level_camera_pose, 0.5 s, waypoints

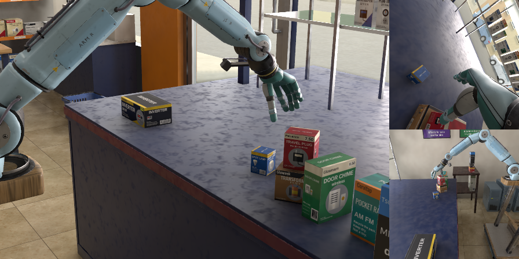R 240 436 1487, 25 96 -13, 48 -1 88, 96, tips 15 -9 124, 21 102 126, 4 103 125, -12 103 122, -28 102 104. Camera 651, 0 31 95, 100 0 0
R560609622525596487548499588096t500500500i500500500m500500500r500500500l500500500

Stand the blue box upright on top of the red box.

R551637644500600500557500582096t500500501l501500500
